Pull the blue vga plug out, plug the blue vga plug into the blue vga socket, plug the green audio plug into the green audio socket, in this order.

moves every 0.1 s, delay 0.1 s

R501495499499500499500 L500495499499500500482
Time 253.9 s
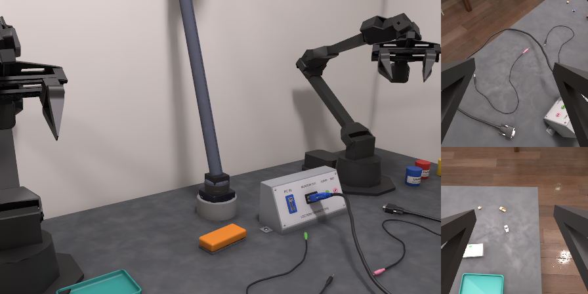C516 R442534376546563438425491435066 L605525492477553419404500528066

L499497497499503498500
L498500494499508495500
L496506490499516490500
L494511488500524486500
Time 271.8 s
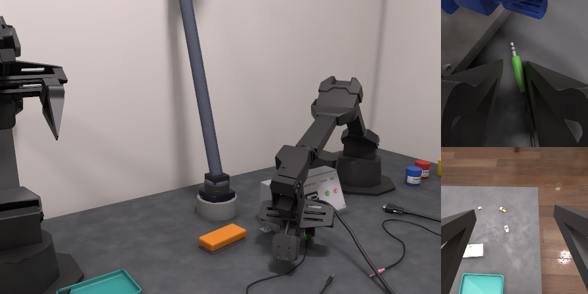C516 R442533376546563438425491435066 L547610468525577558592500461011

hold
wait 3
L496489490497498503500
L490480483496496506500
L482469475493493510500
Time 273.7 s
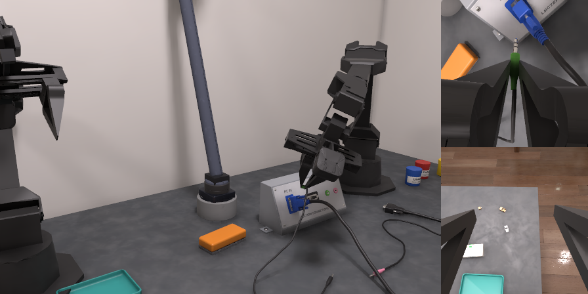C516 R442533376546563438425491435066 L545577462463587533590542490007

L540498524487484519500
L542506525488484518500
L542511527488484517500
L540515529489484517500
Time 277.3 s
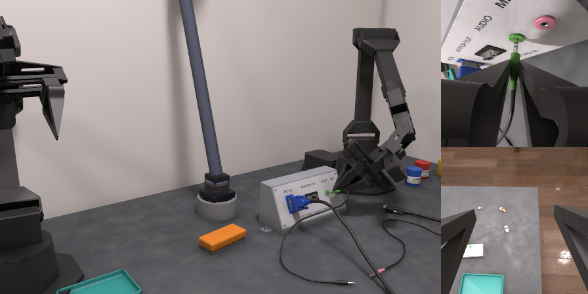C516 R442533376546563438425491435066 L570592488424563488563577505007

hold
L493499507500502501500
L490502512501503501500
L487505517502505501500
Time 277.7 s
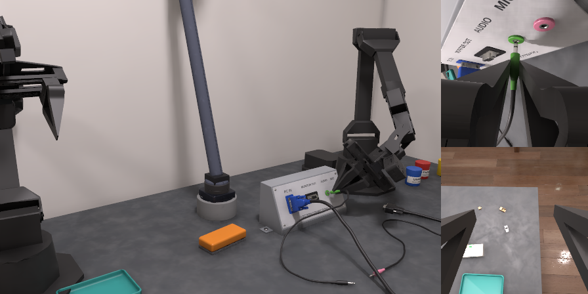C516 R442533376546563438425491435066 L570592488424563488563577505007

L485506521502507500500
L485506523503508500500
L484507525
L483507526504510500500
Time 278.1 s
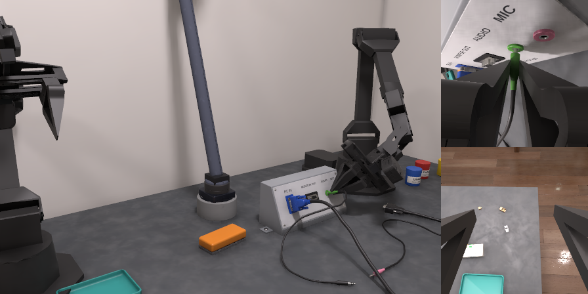C516 R442533376546563438425491435066 L569593490423563488563577506007

L485506525
L484506525
L485506524
L488503517502507500500
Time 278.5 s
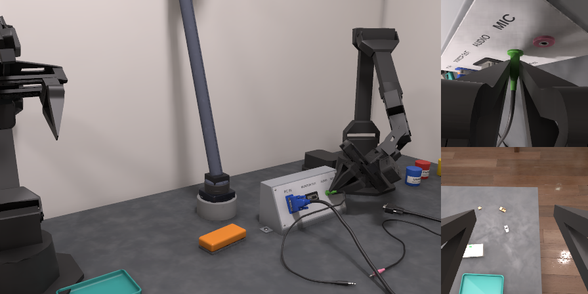C516 R442533376546563438425491435066 L569593490424563488563577506007

L492500509500504500500
L496497503499501500500
L499495498497499500500
L500495495
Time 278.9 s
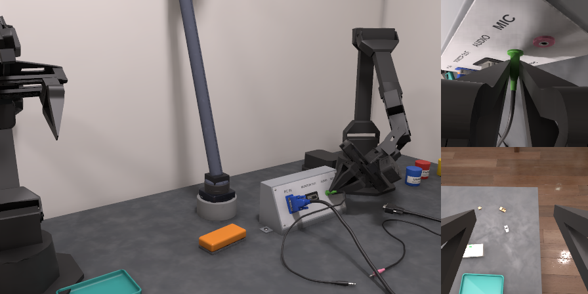C516 R442533376546563438425491435066 L569593490424563488563577506007

L501494494497498501500
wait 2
L500495497498499501500
L499496499498500500523
L498496499
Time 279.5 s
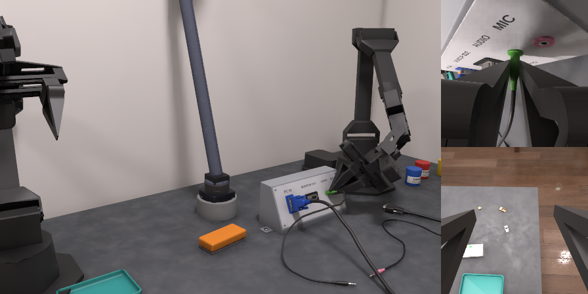C516 R442533376546563438425491435066 L569593490424564488563577505007

hold
L498496500
L498496500
hold
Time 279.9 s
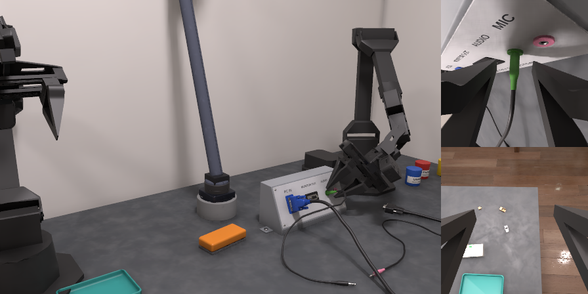C516 R442533376546563438425491435066 L569593490424564487564577505030

L499495499
L505489497
L512482495497500501500
L521473494
L528465493
L530457496496500500500
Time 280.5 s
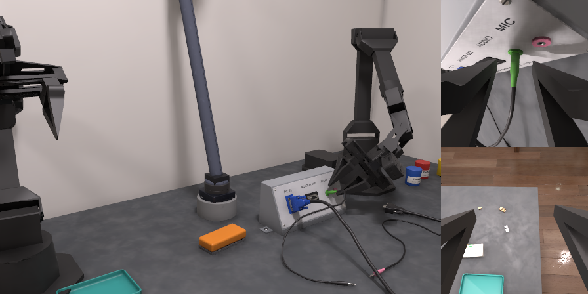C516 R442533376546563438425491435066 L571591491423563488563577505030

L529451500
L526450501496501499500
L523453501
L518460499
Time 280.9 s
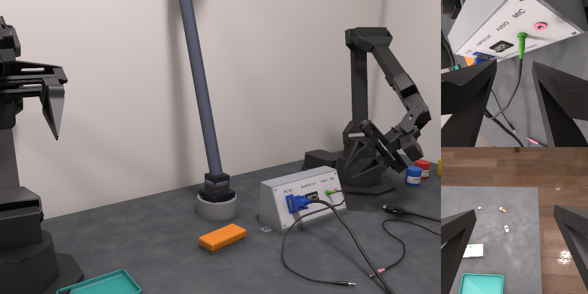C516 R442533376546563438425491435066 L579579491423563488563578504030

L513468498
L509478497
L505485497
hold
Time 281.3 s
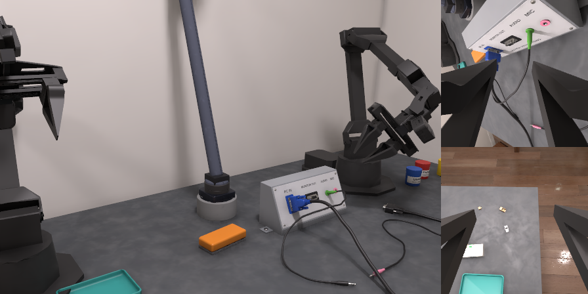C516 R442533376546563438425491435066 L584570492423563488563578503030

hold
hold
hold
hold
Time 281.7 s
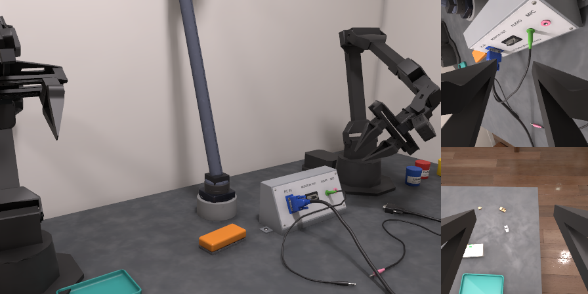C516 R442533376546563438425491435066 L584569492423563488563578503030

hold
hold
hold
hold
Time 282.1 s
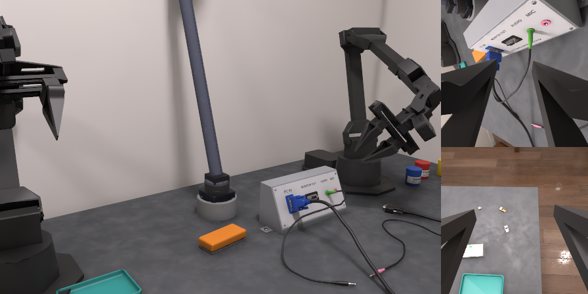C516 R442533376546563438425491435066 L584569492423563488563578503030

done
